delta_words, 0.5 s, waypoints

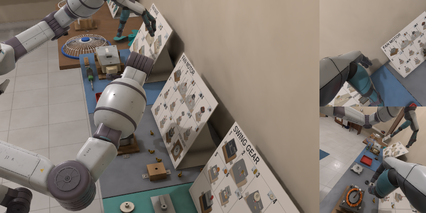R -137 822 1325, -8 100 5, -16 -6 99, 3, tips 21 42 153, 24 76 155, 9 55 79. L -118 684 1669, 0 100 0, -100 0 -5, 119, tips 22 14 152, 30 -130 154, 6 -130 154. Camera 1004, -1 54 84, 100 2 0

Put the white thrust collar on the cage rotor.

R left 18 up 24 near 33 ccw 4 tipleft 1 close 2t500507498i501494499m500500500 L right 0 tipaway 0
